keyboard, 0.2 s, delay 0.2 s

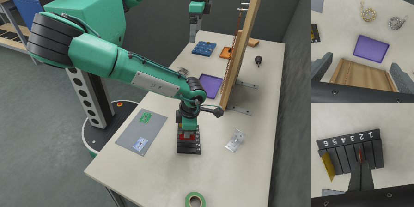R 85 584 421, -1 100 -1, -11 -1 -99, 0. L 143 332 731, 0 100 0, 34 0 94, 110. Camera 645, -4 70 71, 100 6 0

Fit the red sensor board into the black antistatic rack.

R> d2 f1 w12 k1 j1
